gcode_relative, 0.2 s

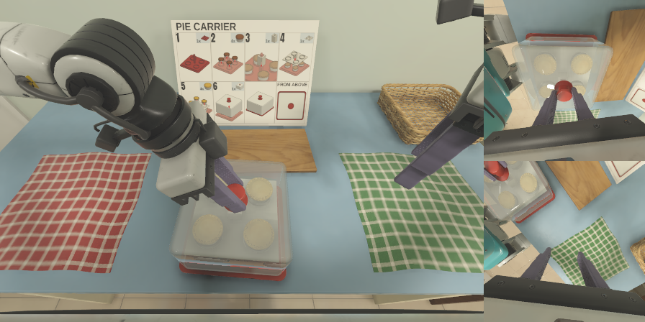R 340 -276 1038, 0 0 -100, 70 -71 0, 67. L 325 10 969, 3 -40 -92, 100 9 0, 37. Base. Head 0 52. Camera 146 0 1296, 61 0 -79, 0 -100 0

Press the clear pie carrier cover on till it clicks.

T2 G91 G1 X0.4 Y0.2 Z-4.5 A0.0 B0.0 C0.0 S0.0
